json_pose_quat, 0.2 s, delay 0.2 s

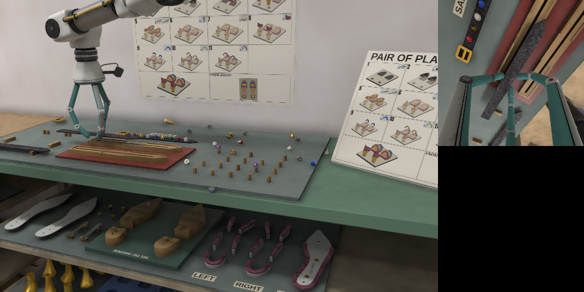R 456 -105 55, 0 1 -100, -100 1 0, 33, tips 0 -25 200, 19 11 199, -19 11 199. Base. Camera -452 -863 361, 88 37 -30, 38 -93 -3
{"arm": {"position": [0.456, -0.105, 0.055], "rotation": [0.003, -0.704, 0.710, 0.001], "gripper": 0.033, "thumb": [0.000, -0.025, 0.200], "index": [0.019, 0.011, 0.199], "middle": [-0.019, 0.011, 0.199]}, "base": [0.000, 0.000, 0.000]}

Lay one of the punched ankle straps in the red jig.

{"arm": {"position": [0.467, -0.212, 0.047], "rotation": [0.001, -0.704, 0.710, 0.000], "gripper": 0.018, "thumb": [0.000, -0.022, 0.200], "index": [0.017, 0.008, 0.199], "middle": [-0.018, 0.009, 0.199]}}
